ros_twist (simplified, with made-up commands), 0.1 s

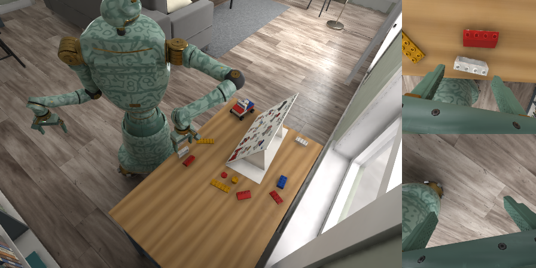R 194 -472 681, 1 0 -100, 5 -100 0, 110. L 424 254 814, 0 2 -100, 60 -80 -2, 78. Base. Camera 1102 230 1741, -62 10 -78, 9 99 6

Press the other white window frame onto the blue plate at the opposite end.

right_twist: {linear: {x: 0.000, y: 0.000, z: 0.000}, angular: {x: 0.00, y: 0.00, z: 0.00}}
right_gripper: {position: 0.110}
left_twist: {linear: {x: 0.000, y: 0.000, z: 0.000}, angular: {x: 0.00, y: 0.00, z: 0.00}}
left_gripper: {position: 0.078}
cmd_vel: {linear: {x: 0.000, y: 0.000}, angular: {z: 0.00}}
